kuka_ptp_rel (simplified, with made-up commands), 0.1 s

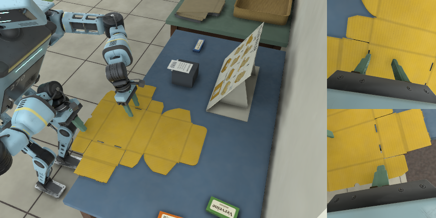R joints 113 36 -87 132 54 -95 93, 457 -114 835, 47 1 -88, 2 -100 0, 0. L joints 123 20 -95 87 -104 79 -110, 604 70 824, 27 1 -96, 2 -100 0, 59. Torso joints 320. Base. Camera 1040 -701 1755, -24 64 -73, 94 35 -1

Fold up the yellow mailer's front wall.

R: PTP_REL {A1 -1.62, A2 -2.99, A3 -1.23, A4 0.59, A5 -0.14, A6 -1.79, A7 3.25}
R: GRIP(0.1)
L: PTP_REL {A1 -0.26, A2 -0.84, A3 0.02, A4 -0.97, A5 0.69, A6 0.44, A7 -0.24}
L: GRIP(99.4)
SET_torso({t1 1.6})
